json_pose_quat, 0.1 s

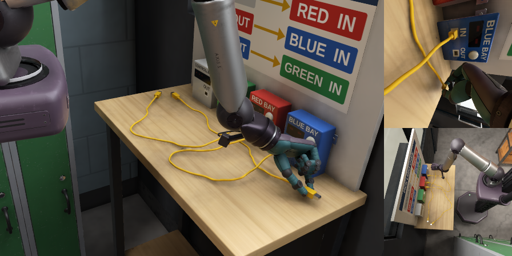R 615 -189 910, 18 -67 -72, 96 27 -1, 3, tips 15 33 124, 16 57 125, 6 44 67, -10 40 59, -21 40 53. Base. Camera 90 -689 1413, 38 79 -48, 91 -41 5
{"arm": {"position": [0.615, -0.189, 0.910], "rotation": [0.297, 0.559, 0.740, -0.228], "gripper": 0.003, "thumb": [0.015, 0.033, 0.124], "index": [0.016, 0.057, 0.125], "middle": [0.006, 0.044, 0.067], "ring": [-0.010, 0.040, 0.059], "little": [-0.021, 0.040, 0.053]}, "base": [0.000, 0.000, 0.000]}

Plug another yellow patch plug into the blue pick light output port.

{"arm": {"position": [0.608, -0.182, 0.920], "rotation": [0.320, 0.482, 0.792, -0.195], "gripper": 0.000, "thumb": [0.018, 0.061, 0.112], "index": [0.021, 0.029, 0.111], "middle": [0.006, 0.044, 0.065], "ring": [-0.010, 0.040, 0.058], "little": [-0.021, 0.041, 0.052]}}
